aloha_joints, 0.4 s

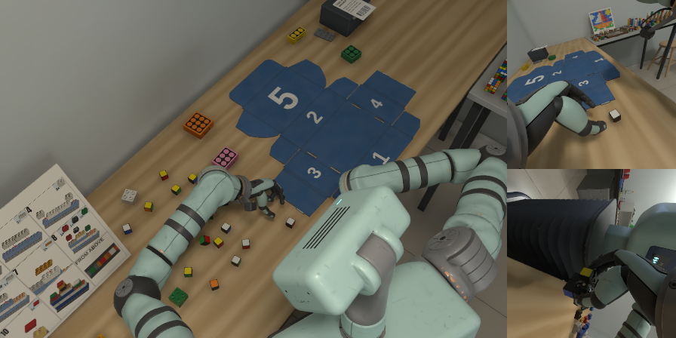R joints 48 71 -51 137 140 -72 -108, 261 -99 89, 10 70 -71, -99 14 0, 49, tips 12 9 104, 19 71 105, 3 70 105. L joints 70 27 -56 86 109 -67 24, 458 -92 56, -47 -24 -85, -46 89 1, 19, tips 12 -18 104, 13 -61 106, 5 -37 62. Torso joints 184. Base. Camera -49 246 1185, 47 -26 -84, -49 -87 -1
[1.215, 0.468, -0.982, 1.492, 1.894, -1.176, 0.427, 0.23, 0.012, -0.018, 0.104, 0.013, -0.061, 0.106, 0.005, -0.037, 0.062, 0.837, 1.234, -0.894, 2.394, 2.441, -1.262, -1.890, 0.61, 0.012, 0.009, 0.104, 0.019, 0.071, 0.105, 0.003, 0.070, 0.105, 0.184, 0.000, 0.000, 0.000]

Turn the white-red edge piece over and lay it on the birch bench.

[1.214, 0.415, -0.979, 1.438, 1.897, -1.145, 0.431, 0.23, 0.012, -0.017, 0.104, 0.012, -0.061, 0.106, 0.005, -0.037, 0.062, 0.836, 1.234, -0.893, 2.394, 2.441, -1.262, -1.891, 0.43, 0.015, 0.050, 0.090, 0.018, 0.050, 0.102, 0.005, 0.047, 0.098, 0.184, 0.000, 0.000, 0.000]
